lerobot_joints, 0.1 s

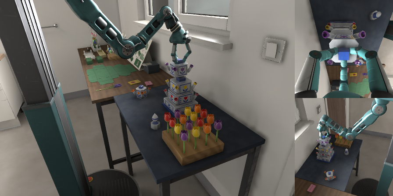R joints -14 30 97 -23 -93 -152, 563 77 298, 0 -1 -100, -92 38 0, 29, tips 0 -24 152, 22 13 152, -17 10 152. Torso joints 845. Base. Camera 186 -881 608, 17 87 -46, 97 -23 -7
{"j1.pos": -14.2, "j2.pos": 29.9, "j3.pos": 96.9, "j4.pos": -22.8, "j5.pos": -92.8, "j6.pos": -151.7, "grip.pos": 20, "thumb_x.pos": 0.0, "thumb_y.pos": -24.3, "thumb_z.pos": 152.3, "index_x.pos": 21.7, "index_y.pos": 12.5, "index_z.pos": 152.3, "middle_x.pos": -17.1, "middle_y.pos": 9.9, "middle_z.pos": 151.6, "t1.pos": 845.0, "forward.pos": 0.0, "left.pos": 0.0, "turn_left.pos": 0.0}

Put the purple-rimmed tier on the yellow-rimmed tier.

{"j1.pos": -13.3, "j2.pos": 30.4, "j3.pos": 94.3, "j4.pos": -21.6, "j5.pos": -89.9, "j6.pos": -151.6, "grip.pos": 10, "thumb_x.pos": 0.0, "thumb_y.pos": -7.5, "thumb_z.pos": 144.6, "index_x.pos": 0.7, "index_y.pos": -1.4, "index_z.pos": 140.3, "middle_x.pos": 0.9, "middle_y.pos": 0.9, "middle_z.pos": 141.6, "t1.pos": 845.1, "forward.pos": 0.2, "left.pos": 0.0, "turn_left.pos": 0.0}
